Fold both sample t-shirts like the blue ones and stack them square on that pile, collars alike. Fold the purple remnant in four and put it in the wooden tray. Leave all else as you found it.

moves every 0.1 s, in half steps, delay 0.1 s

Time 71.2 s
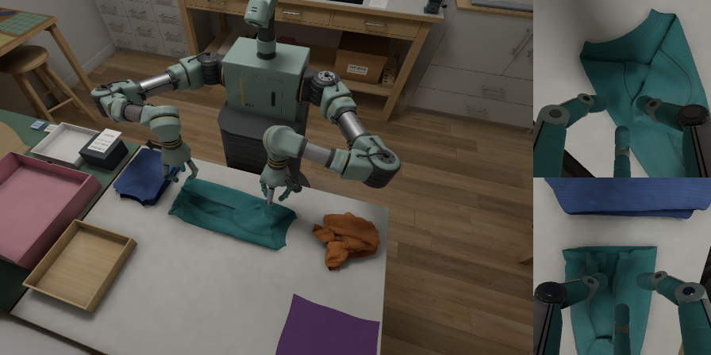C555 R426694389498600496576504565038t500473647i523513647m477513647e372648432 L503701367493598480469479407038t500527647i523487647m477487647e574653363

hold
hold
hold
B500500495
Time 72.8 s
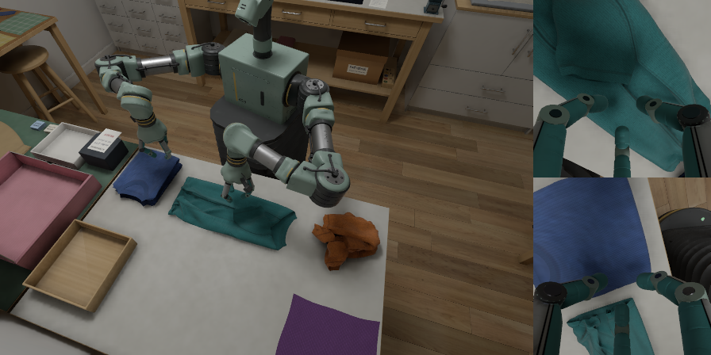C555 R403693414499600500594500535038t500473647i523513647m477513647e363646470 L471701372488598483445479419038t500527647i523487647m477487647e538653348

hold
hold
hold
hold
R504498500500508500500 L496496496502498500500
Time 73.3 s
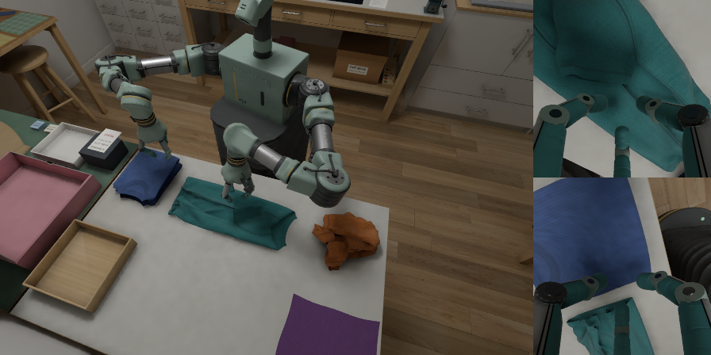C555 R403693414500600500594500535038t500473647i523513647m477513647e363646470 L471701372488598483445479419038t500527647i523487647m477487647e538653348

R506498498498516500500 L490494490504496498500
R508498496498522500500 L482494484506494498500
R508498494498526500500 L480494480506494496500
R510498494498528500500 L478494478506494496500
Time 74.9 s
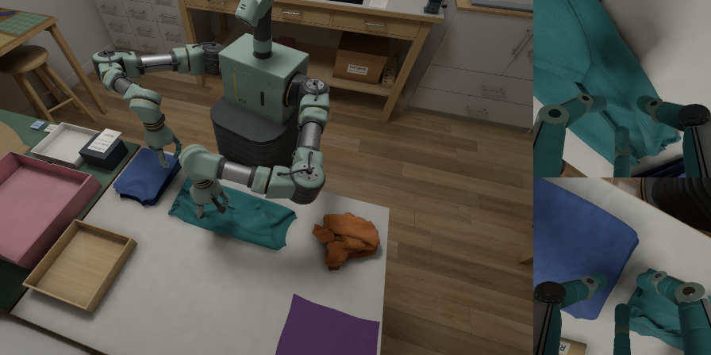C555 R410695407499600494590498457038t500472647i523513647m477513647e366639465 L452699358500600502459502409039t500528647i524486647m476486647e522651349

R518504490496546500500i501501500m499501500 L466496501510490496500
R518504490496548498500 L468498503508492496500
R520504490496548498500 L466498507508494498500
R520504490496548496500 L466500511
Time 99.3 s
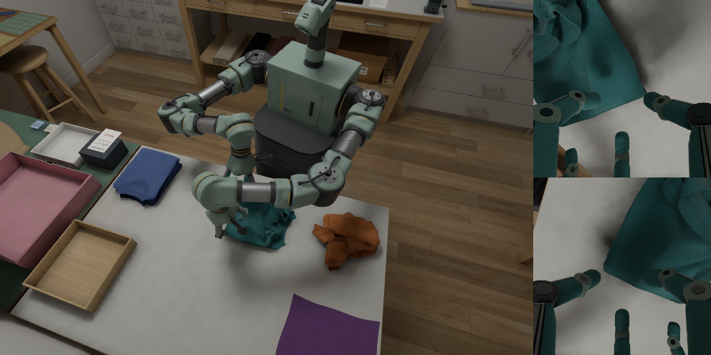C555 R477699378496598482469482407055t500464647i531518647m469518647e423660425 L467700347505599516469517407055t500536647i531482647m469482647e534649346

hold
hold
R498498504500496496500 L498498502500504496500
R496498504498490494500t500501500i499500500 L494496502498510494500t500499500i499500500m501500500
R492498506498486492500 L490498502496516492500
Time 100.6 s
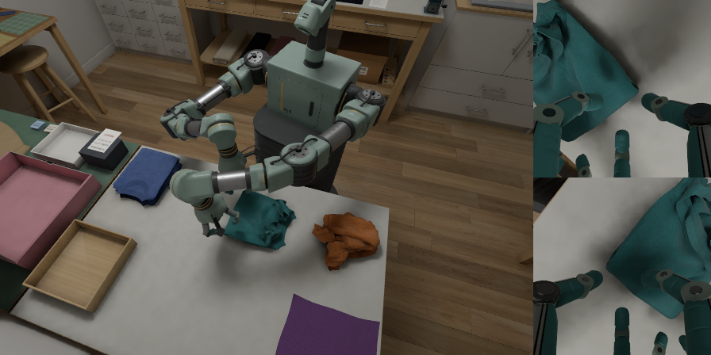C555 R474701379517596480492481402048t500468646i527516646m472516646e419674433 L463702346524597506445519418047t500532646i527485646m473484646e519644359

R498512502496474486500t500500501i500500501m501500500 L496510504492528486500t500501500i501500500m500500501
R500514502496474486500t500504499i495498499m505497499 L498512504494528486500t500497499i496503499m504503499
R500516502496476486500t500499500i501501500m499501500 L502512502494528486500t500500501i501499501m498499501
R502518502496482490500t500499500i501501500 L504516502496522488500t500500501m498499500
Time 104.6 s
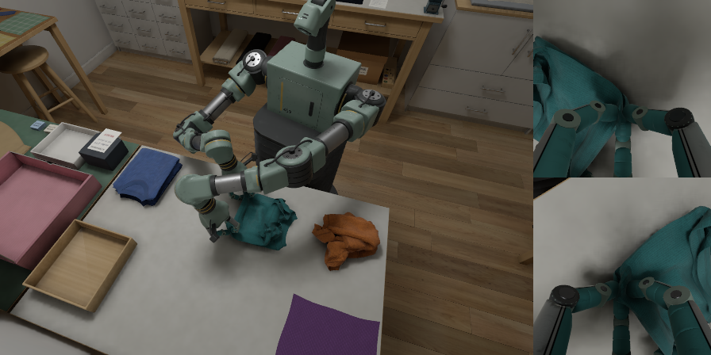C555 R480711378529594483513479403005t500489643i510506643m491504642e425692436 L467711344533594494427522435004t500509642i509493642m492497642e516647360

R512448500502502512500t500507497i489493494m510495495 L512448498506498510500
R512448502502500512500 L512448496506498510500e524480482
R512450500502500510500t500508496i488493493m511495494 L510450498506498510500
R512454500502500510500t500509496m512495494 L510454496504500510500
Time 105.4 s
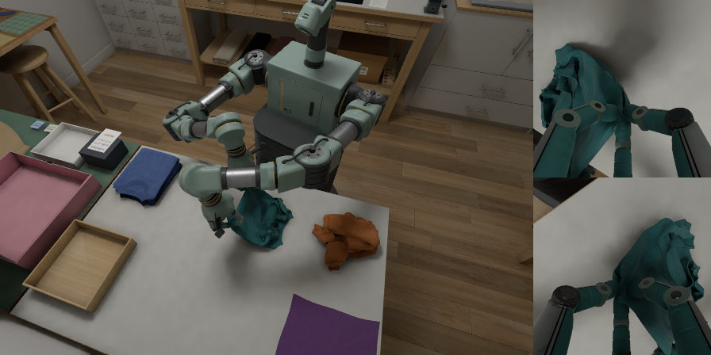C555 R482696378517597484514482403006t500489644i510507644m490504644e424670426 L469696343523597501426518435004t500509642i509493642m492497642e526639353

Rt500520487i474484480m525487480 L502494502500500502500
Rt500523485i471482476m528485477
Rt500524483i470482474m529484475
hold
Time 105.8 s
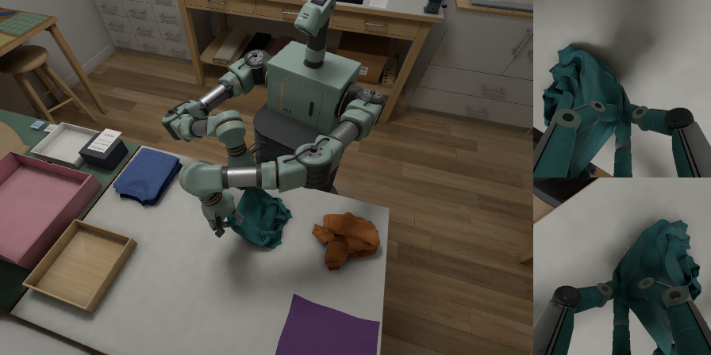C555 R482695378517597485514482403005t500490644i510507644m491504643e424669426 L469695343523597501426518435004t500509642i509493642m492497642e526638353

hold
Rt500523484
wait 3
R506482500500500502500e508490490 L504480500502500502500
R510464500502500504500e506468486 L506464500502500504500
R514446498502498506500e512448478 L510446498502498506500
R516442498502498508500 L512442500502498506500
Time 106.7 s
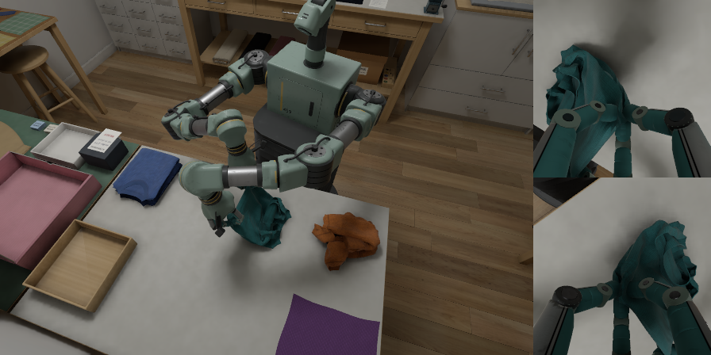C555 R483693377516598485514483403005t500490644i510507644m491504643e424666425 L470693343522598502426518435004t500509642i509493642m492497642e527636353

R516438498500498508500 L512436498502498508500
R514434498500498508500 L512434498504498508500
R512432500502498508500 L512430498504498508500
R510430500502498508500 L512430498504498508500
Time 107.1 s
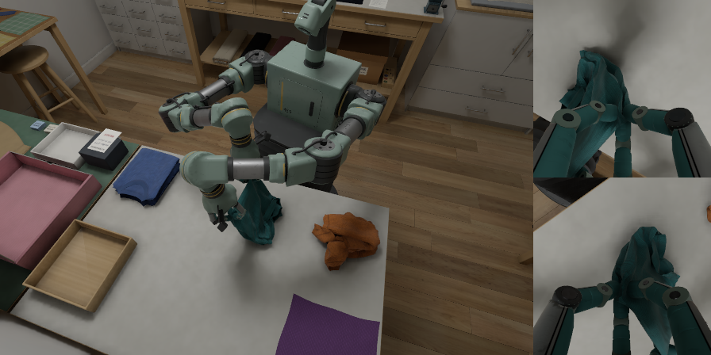C555 R485683377512598486516484403005t500490644i509507644m491504643e426654421 L471683343518598503426515435004t500509642i509493642m492497642e531630352

R508428500502498510500 L514428498504498510500
R508428500502498510500 L514428498504498510500
R506428500502498510500 L516428498504498510500
R504430502502496510500 L516428498504496510500
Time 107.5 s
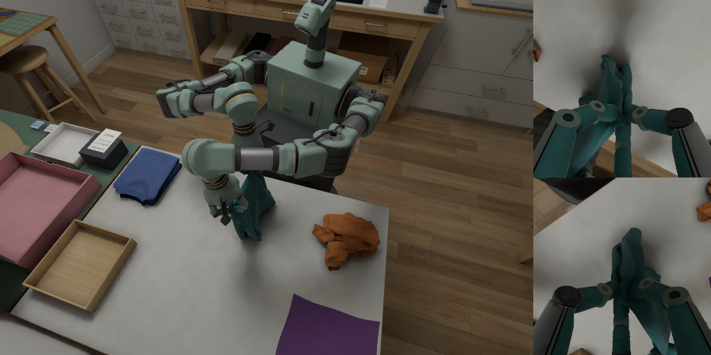C555 R486671376506599488518487403005t500490644i509507644m491504643e429638420 L473671342512599506426513434004t500509642i509493642m492497642e535623352

R500432502502490512500e520422510 L516430498504490512500
R496432504502480512500e520422516 L516430498504482512500
R484432504500470512500e514424524 L516430498502472514500
R472434507500464512500i471482475e509430532 L518432498502464514500
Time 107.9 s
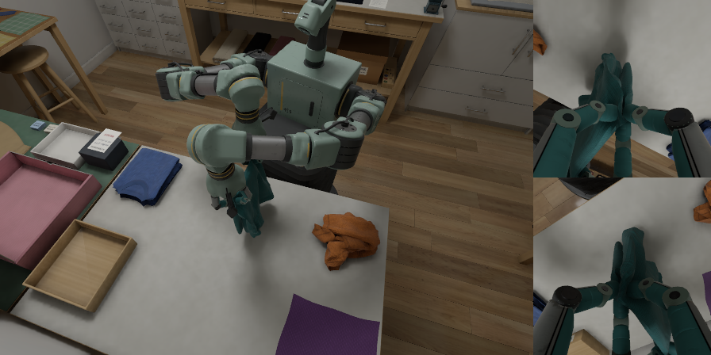C555 R486659376500599489524490404005t500490644i509507643m491504643e433623422 L475659341505599509429510431004t500510642i509493642m492497642e539617352

R460436507500460514500e503436538 L518434500500460514500
R454442505500460514500e501446538 L516442500502458512500
R452454505500458514500t500521486i473483478m527486479e497462532 L516454500502458512500
R456468503500458512500t500519488i476484482m525488482e493478526 L514466500500458512500
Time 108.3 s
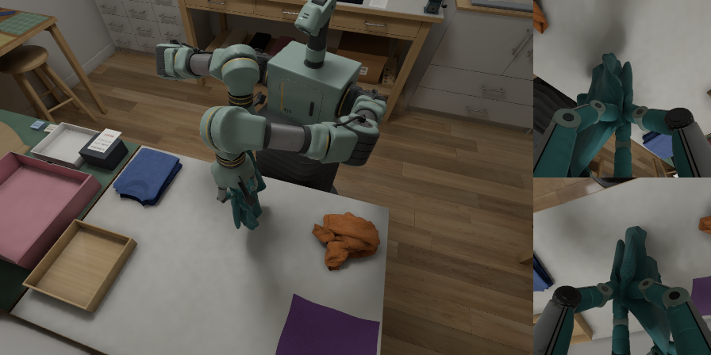C555 R480648377495599489547493412005t500490644i509507643m490503643e434611429 L478648341495599510446505416004t500510642i509494642m492497642e545613351

R460480501498458510500t500513492i483488488m518492488e486494520 L514478502498458510500e526514481
R462486497498458508500t500510495i486490492m515494492e484504514 L512486502498458508500e520518484
R464488495496458506500t500513492i483488488m519492488e480514510 L512490504498458506500
R464490493496460504500t500517490i479486485m522490485e480518506 L512492506498458504500
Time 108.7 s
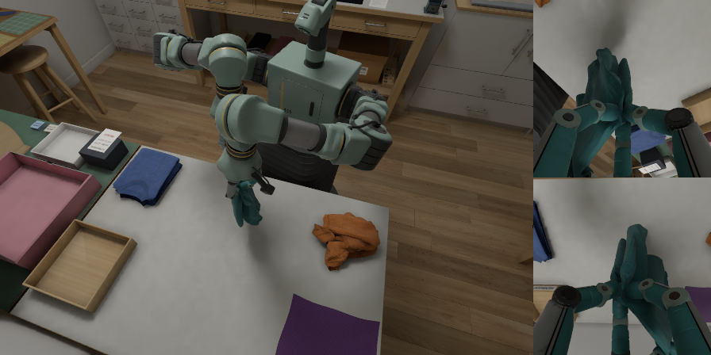C555 R472644376492599487568496427006t500489644i509507644m490503644e432608433 L480643341486599507469502405004t500509642i509494642m492497642e551614348

R466492493496460504500t500520488i476484481m526488481e482520504 L512492510498460504500
R468494491498460504500t500522486i474482478m528487478e484522500 L512492510498460504500
R468494489498462504500t500524483i471480474m531485474e486520500 L512494512498462504500
R470494487498464504500t500524483e488518500 L512494512498462504500
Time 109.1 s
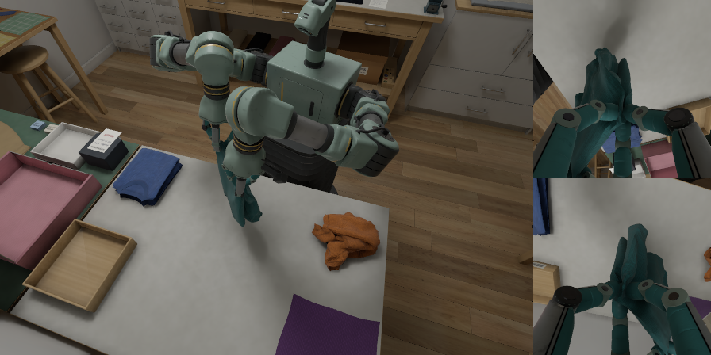C555 R466642374493598483584497446005t500490644i508508644m489503644e429611435 L481642341482598502494501400003t500509642i509494642m492497642e554616346

R470494487496464504500e488520498 L510496512498464504500
R472496487496466504500e490520496 L510496512498466504500
R474496485496468504500e492516496 L508496512498468502500
R476496484496470504500 L508496512498470502500
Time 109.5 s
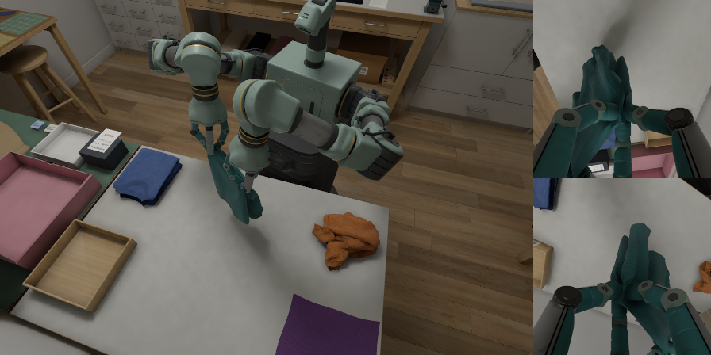C555 R460642371495598480594498467005t500490644i507508644m489502644e427613435 L483642343480598496516500401003t500509642i510494642m492497642e556617344

R478496484498472504500 L508496514498472502500
R478496486498474504500 L508496512498474504500
R482498486498476504500t500522485i475481477m530487477 L508498512498476502500
R484498488498480502500t500523485i475481476m531487476 L506498510498480502500
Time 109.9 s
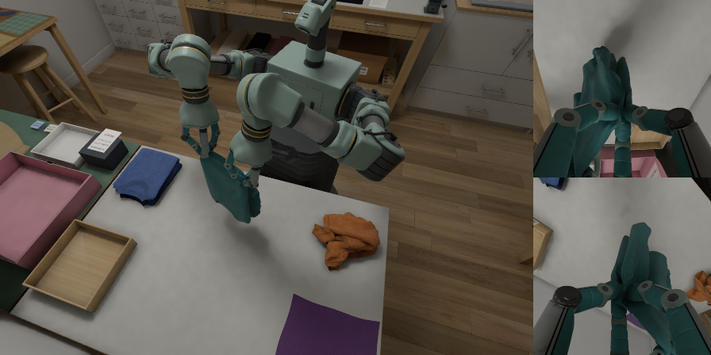C555 R456642368496598478599500484005t500490644i506508644m489502644e426616434 L484642345480598491534499406003t500509642i510495642m492497642e557618344

R490498494498486502500t500524483i473480474m532486474 L504498508498486502500
hold
L504496502500498500500
hold
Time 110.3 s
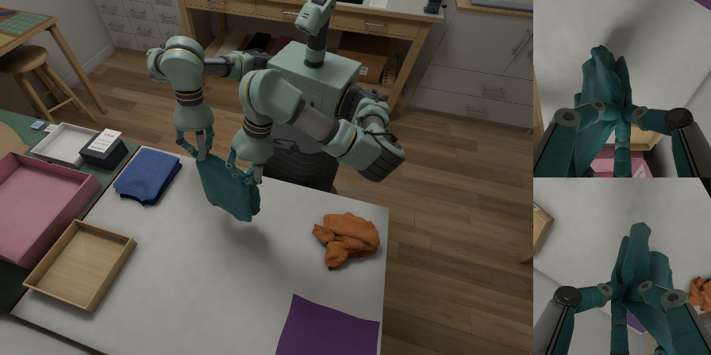C555 R454642366498597477600501494005t500490644i506508643m489502644e425618433 L484642346479597488543498410003t500509642i510495642m492496642e557618344

hold
hold
hold
hold
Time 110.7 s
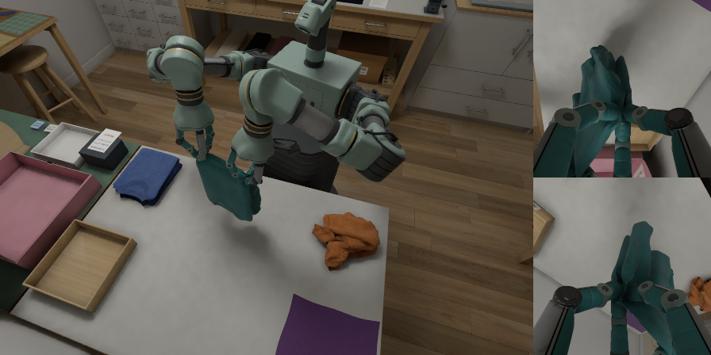C555 R454642366498597477600501494005t500490644i506508643m489502644e425618433 L484641346480597489543498410003t500509642i510495642m492496642e557618344

hold
hold
hold
hold
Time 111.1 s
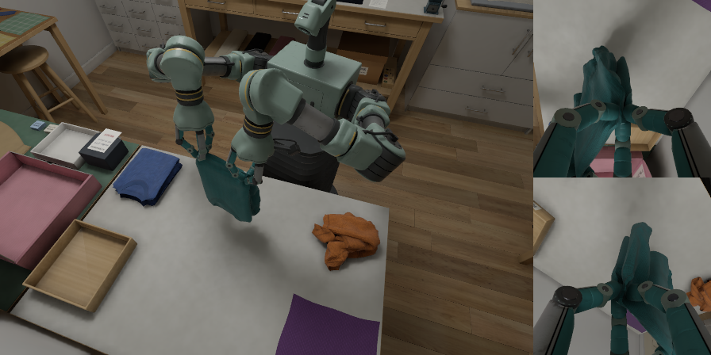C555 R454642366498597477600501494005t500490644i506508643m489502644e425618433 L484641346480597489543498410003t500509642i510495642m492496642e557618344

hold
hold
hold
hold
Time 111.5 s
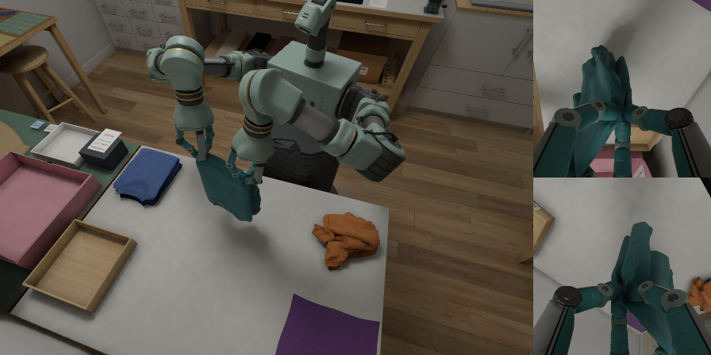C555 R454642366498597477600501494005t500490644i506508643m489502644e425618433 L484641346480597489543498410003t500509642i510495642m492496642e557618344

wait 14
B500499500
B500494502
B499486504
L498498504 B499476507
B498468509
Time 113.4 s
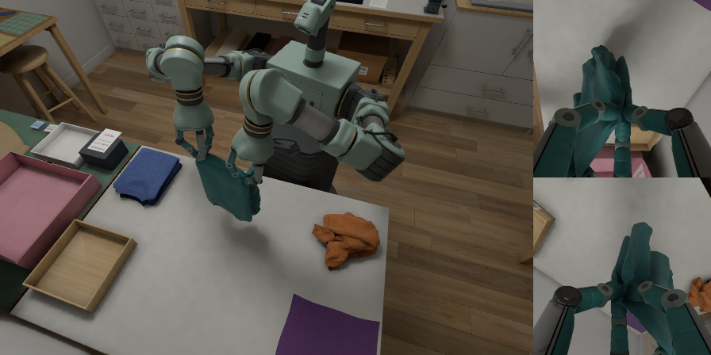C555 R453642366497597477600501494005t500490644i506508643m489502644e424618434 L484642346479597489544499410003t500509642i510495642m492496642e556618345

B498461512
B498454514
B498448516
B498442517
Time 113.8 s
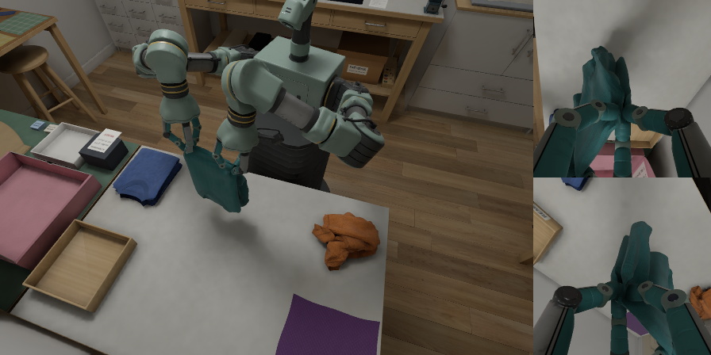C555 R443642373498597477600501498005t500490644i506509643m489502644e412619440 L475642354480597488547498411003t500509642i510495642m492496642e547618355

B497438518
B497433520
B497430521
Rt500524484 B498427521
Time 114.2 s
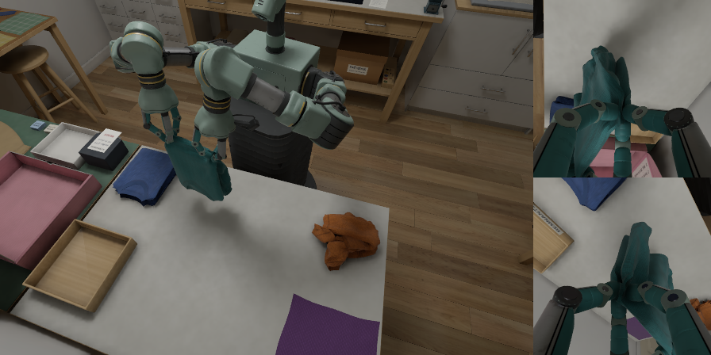C555 R428642383500597477600501503005t500490644i506509643m489502644e393619448 L460642366481597487551499414003t500509642i510495642m492496642e533618370

B497427521
B497426522
B497427522
B498429522
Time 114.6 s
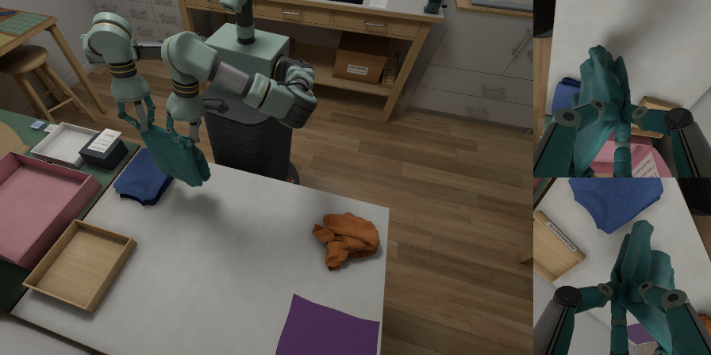C555 R408642394501597477600501509005t500490644i505509643m489502644e370619456 L441642379482597486556498417003t500509642i510495642m492496642e514618388

B498432520
B497435519
B497439518
B498445517
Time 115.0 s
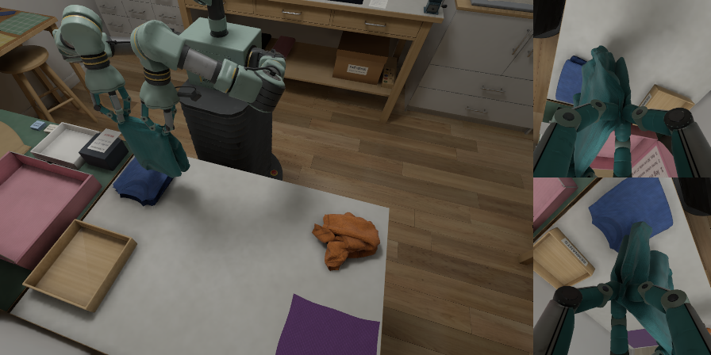C555 R389642403503597477599501515005t500491644i505509643m488502644e347619463 L423642390483597485561498421003t500509642i510495642m492496642e495618403

Lm525514479 B498451515
B498458512
B498465510
Lt500480487 B499473508
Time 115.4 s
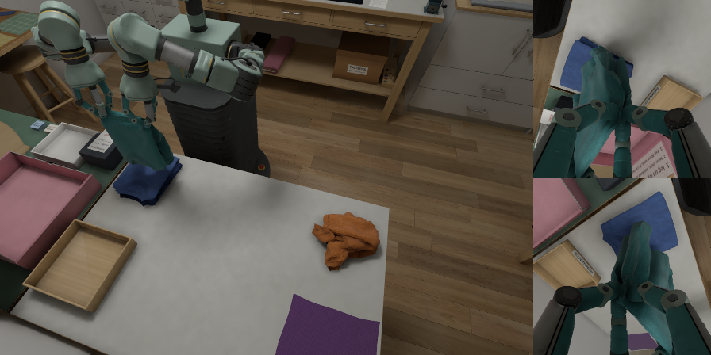C555 R374642409504597477598501519005t500491644i505509643m488502644e331618466 L409642397484597484565498424003t500509642i510495642m492496642e481618413

B499481506
B500489503
Li472516477
hold
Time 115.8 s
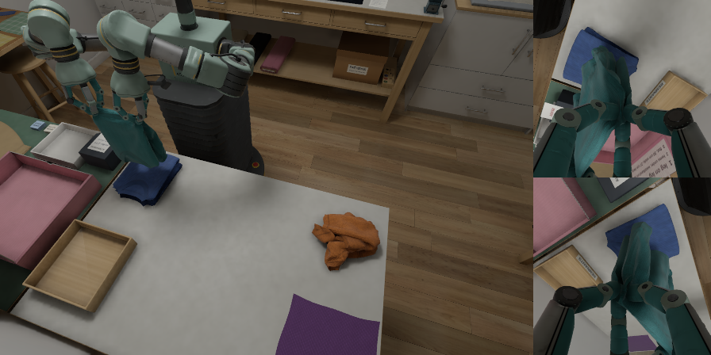C555 R368642411504597477598501521005t500491644i505509643m488502644e324618468 L403642400484597483566498425003t500509642i510495642m492496642e475618417

hold
hold
hold
hold
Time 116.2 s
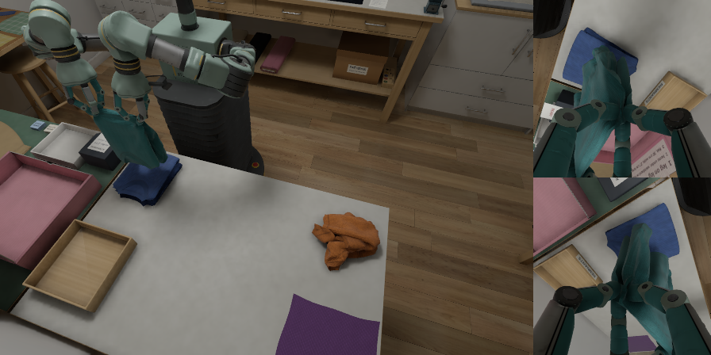C555 R369642411504597477598501521005t500491644i505509643m488502644e323618468 L404642399483597484566499425003t500509642i510495642m492496642e475618417

hold
hold
hold
R502498502500500500500 L502498502
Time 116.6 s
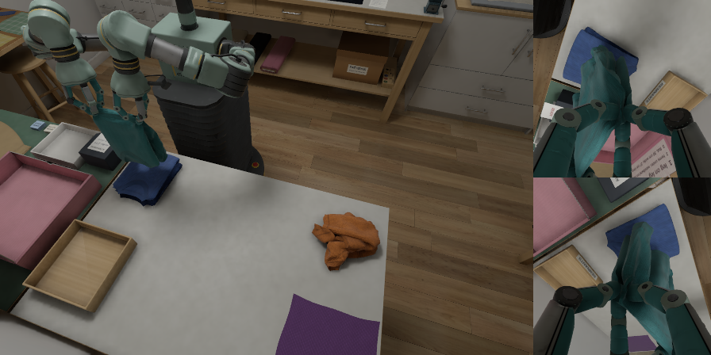C555 R369642411504597477598501521005t500491644i505509643m488502644e323618468 L404642400484597483566498425003t500509642i510495642m492496642e475618417

hold
hold
hold
hold
hold
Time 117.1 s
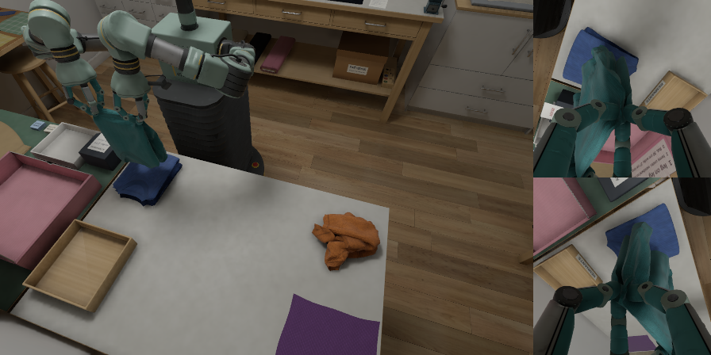C555 R369642411504597477598501521005t500491644i505509643m488502644e323619468 L404642400484597483566498425003t500509642i510495642m492496642e475618417

R496498496 L498498494498500500500
R492498488496502502500 L494498486
R488498480e504502496 L490498478496502502500
R486498476494502502500e504502496 L487498474496502502500
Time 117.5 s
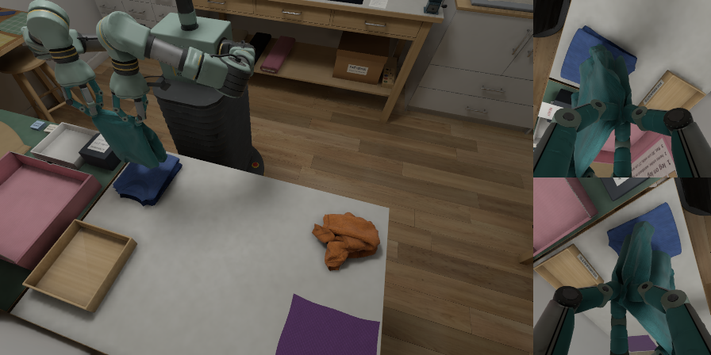C555 R368642409503597476598502521005t500491644i505509643m488502644e324619467 L403642398483597483566498425003t500509642i510495642m492496642e474618417

R483498474494502502500 L485500472494502502500
R483500474494502502500 L485502472494502502500
R483502472494502502500 L483502470494502502500
R483504470494502502500 L485502468494502502500
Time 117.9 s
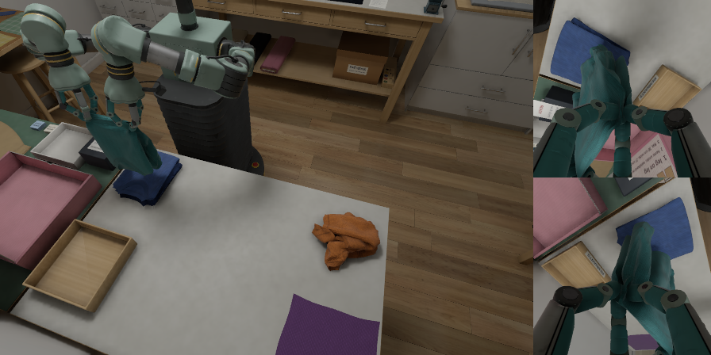C555 R366642405502596473598503520005t500491644i505509643m488502644e324619467 L401642394482596480566497425003t500509642i510495642m492496642e472618417

R483504468492502502500 L483504464492502502500
R483504466492502504500 L485506464492502502500
R483506464492502504500 L483506462492502502500
R483506464492502504500 L485506462492502502500
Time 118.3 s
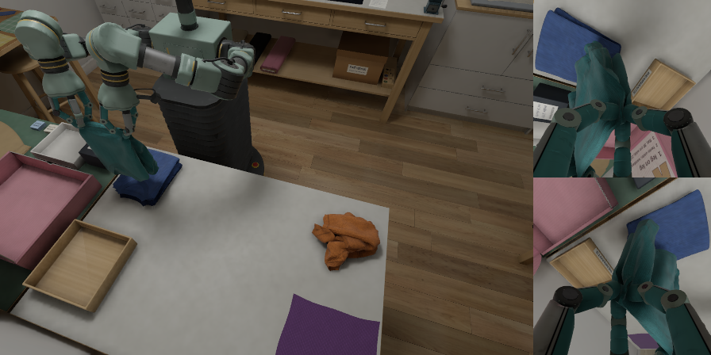C555 R362643398500595469598506520005t500491644i505509643m488502644e325622465 L397643386480595476565494424003t500509642i510495642m492496642e469619417

R483508462492502502500 L485508460492502502500
R483510462490502502500 L485510458492502502500
R483512458490502502500 L485512456490502502500
R481516454490502504500i474479475 L485514454490502504500
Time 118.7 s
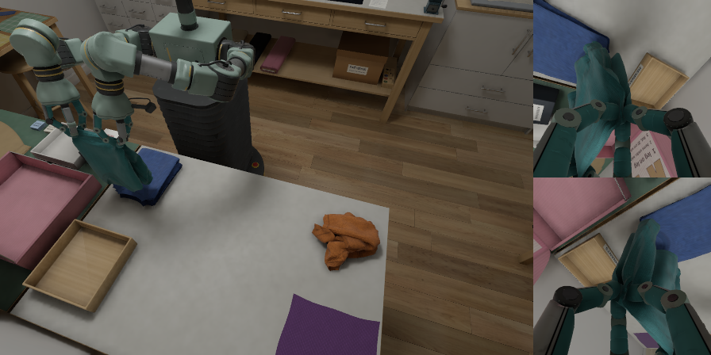C555 R359645390499594465598508519005t500491644i505509643m488502644e327626462 L394645379479594473564492424003t500509642i510495642m492496642e466621417

R481518450490502504500 L485518450490500504500
R483522452490500504500 L485520448490500504500
R485524456490500504500 L485526450490500502500
R487530464490500504500 L487530458490500502500
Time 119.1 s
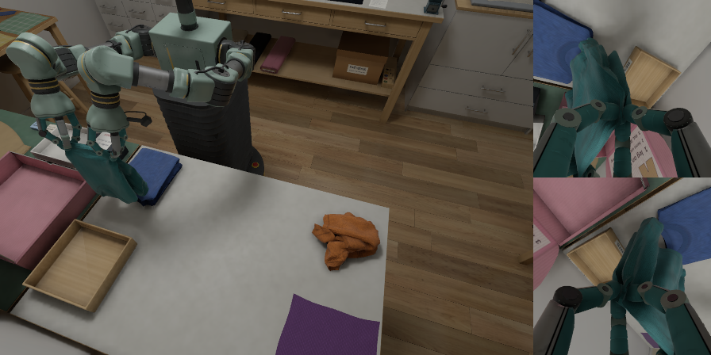C555 R356649381497592460598511518005t500490644i505509643m488502644e330631459 L391649370477592467565489424003t500509642i510494642m492496642e463624416

R492534478492502502500 L491534472490500502500
R496540492492502502500 L496540486
R500544506e486550498 L502544500494502502500
R504544516 L506548512
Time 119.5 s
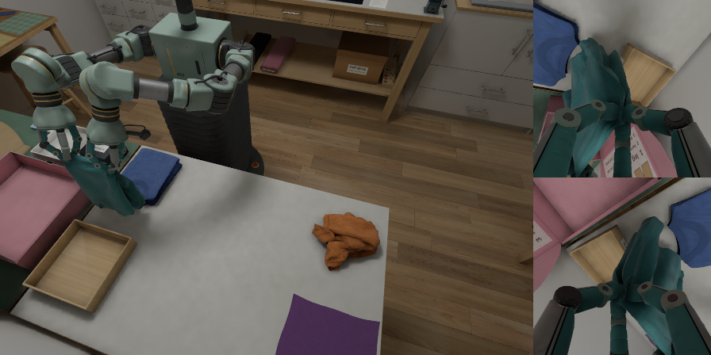C555 R355656377495590456598514517005t500490644i505509643m488501644e330638457 L389655365476590463565487425003t500509642i510495642m492496642e462629414

R509532526 L510538522
R511518534498500500500 L513522530498500500500
R513504544 L515510540
R515502554496500500500 L517504552496500502500e528518493
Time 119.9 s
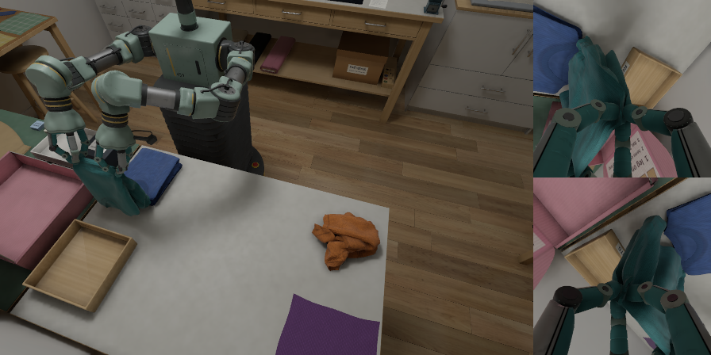C555 R356662380495589455597514517005t500490644i505509643m488501644e326644458 L390661367475589462565486425003t500509642i510495642m492496642e466635412

R517500560 L521502558e528518493
R519500560496502502500 L521502560
R519500558 L521502556498500500500
R517502556 L519504554
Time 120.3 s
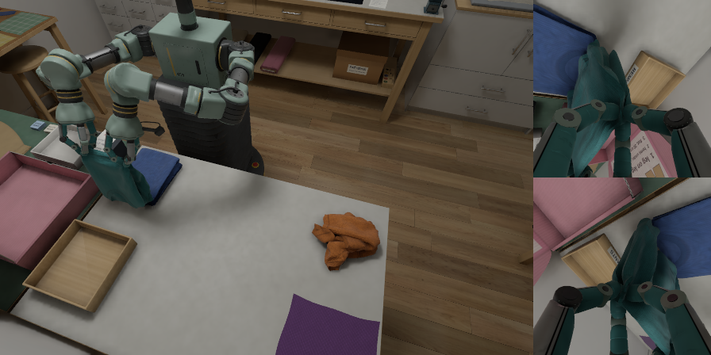C555 R359662390494588453597516517005t500490644i505509643m488501644e320644462 L393662378474588460565485425003t500509642i510495642m492496642e472637412

R515504552498500500500 L519504550498500500500
R515506548 L517508548498502500500
R515508546498500500500 L515508544
R515508544 L515510542498502500500e520494502
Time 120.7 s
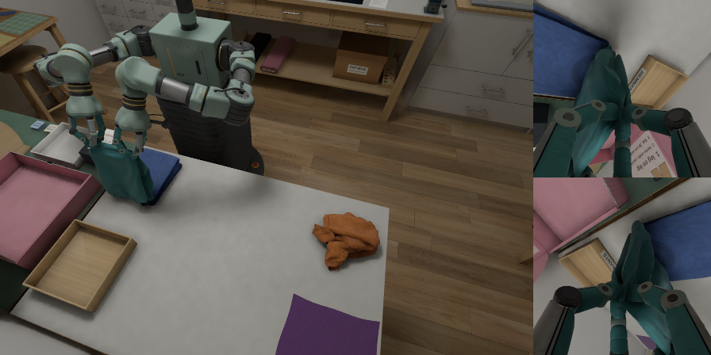C555 R361664399494587452597516517005t500490644i505509643m488501644e316642466 L396664386474587459565484426003t500509642i510494642m492496642e476638411

R513510542 L515512542498500500500
R513510540498500500500 L515512540
R513510538e488510508 L515512538
R513510536e494508504 L513514534
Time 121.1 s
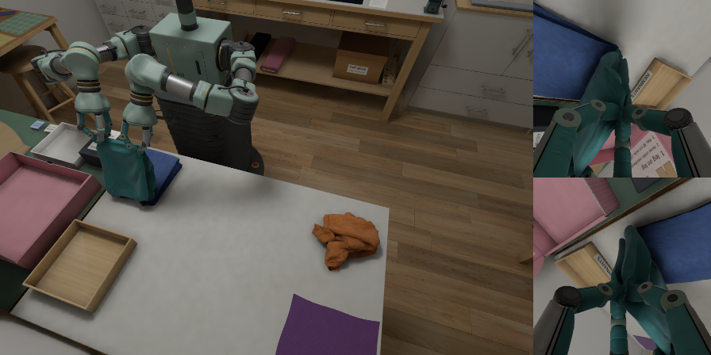C555 R364666405494587451597517517005t500490644i505509643m488501644e313642468 L398666393473587458565484426003t500509642i510495642m492496642e479637412

R511512534500502500500 L513514532498500500500
R509512532 L513514530
R509510528498502500500 L511512528
R509508526 L511510526
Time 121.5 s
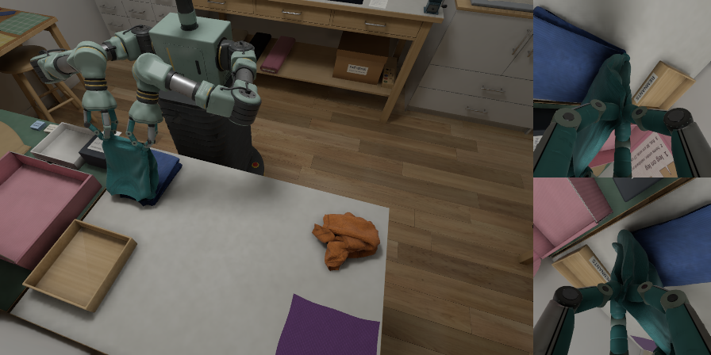C555 R365669411493586450597517516005t500490644i505509643m488501644e311642470 L400668398473586457565483426003t500509642i510494642m492496642e481639411

R506504518
R502500510500500500500
R500498504
hold
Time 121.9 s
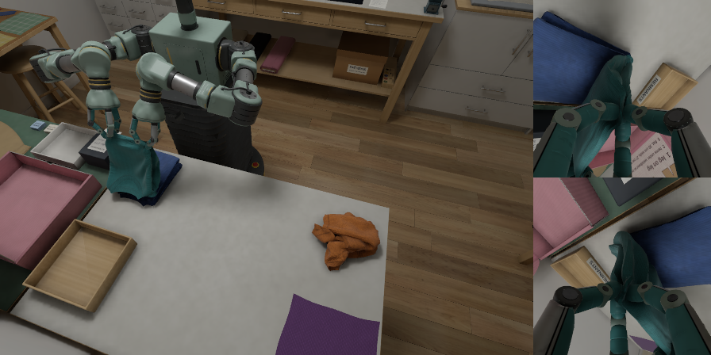C555 R366670413493586450597517516005t500490644i505509643m488501644e310642471 L401670401473586457565483426003t500509642i510495642m492496642e482639411

hold
hold
hold
hold
L502498502
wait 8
L502498502
hold
hold
hold
hold
hold
hold
R504504512 L504506510498502500500
R506512520498500500500 L508514518
R511522528 L513524526
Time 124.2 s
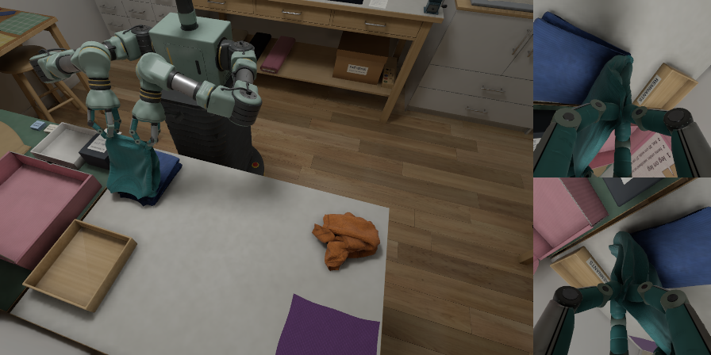C555 R366670413493586450597517516005t500490644i505509643m488501644e310642471 L401670401473586457565483426003t500509642i510495642m492496642e482639411

R511528530 L513528528498500500500
R513534534498502500500 L513534532
R513536534 L515538534498500500500
R515540536496500502500e496528500 L515542534498500500500e508512500
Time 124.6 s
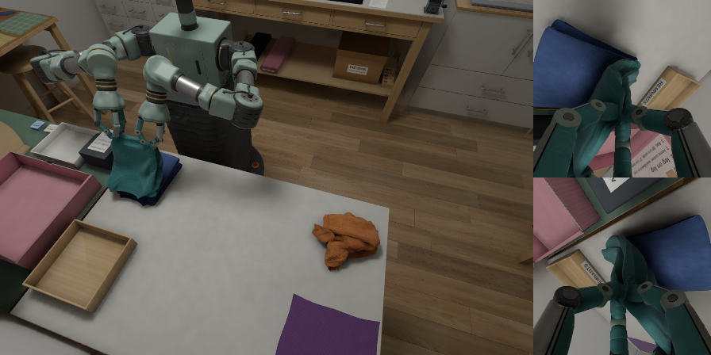C555 R368675418493586449597518516005t500490644i505509643m488501644e309644471 L403675405473585456565483426003t500509642i510495642m492496642e483642411

R515544536e498532498 L515544536496500500500e508510500
R515546536496500502500e498532498 L515546534
R513546536e498534498 L515548534496502500500e508520498
R513548534496502500500 L515550532e504514500
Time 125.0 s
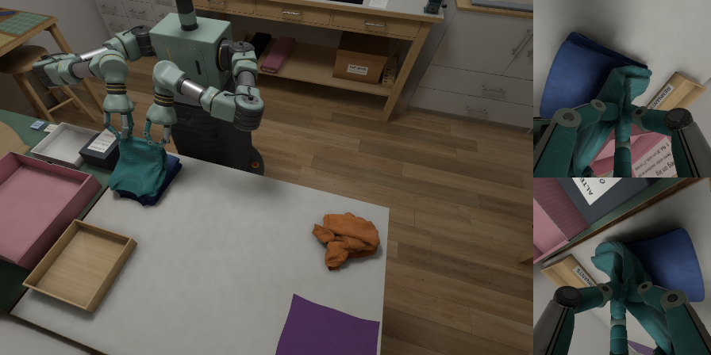C555 R370683423492584447597519516005t500490644i505509643m488501644e309648471 L405682411472584454566481427003t500509642i510495642m492496642e484644411

R513550532496502500500 L515550530496502502500e502514502
R513550530496500500500 L513548528496500500500e502512498
R511546528496500502500 L513548526496500502500e500510500
R509544526 L510544524e496510500
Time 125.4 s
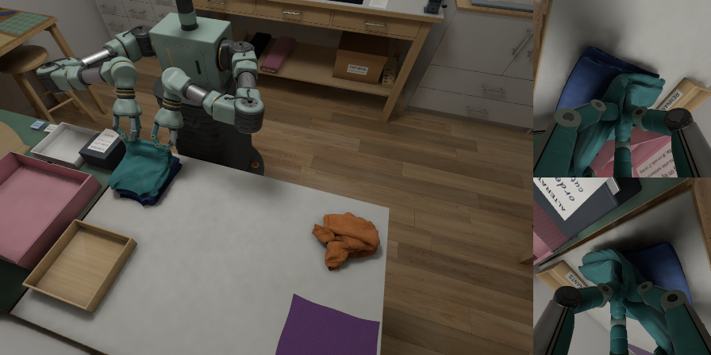C555 R372692428491583445597520515005t500490644i505509643m488501644e309653471 L407692416471583452565480427003t500509642i510494642m492496642e485647411

R508540524496500502500 L508542522496500500500e494506498
R508538520 L508536518e496504498
R506532518498500500500 L506532516e494504498
L506520510e498504500
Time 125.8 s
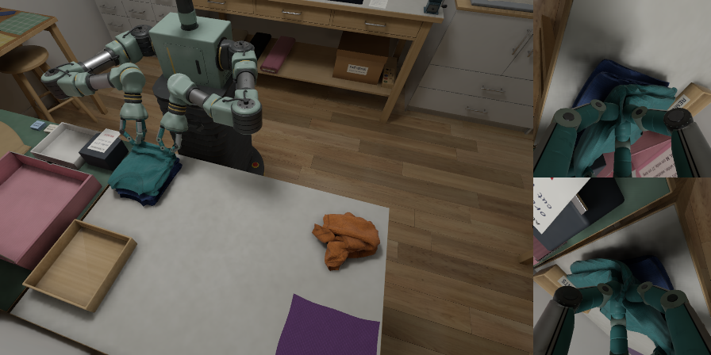C555 R373699432491582443597522515005t500490644i505508643m488501644e310659470 L408699419471582450566479428003t500509642i510495642m492496642e483647410

R502506508
L502502504
hold
hold
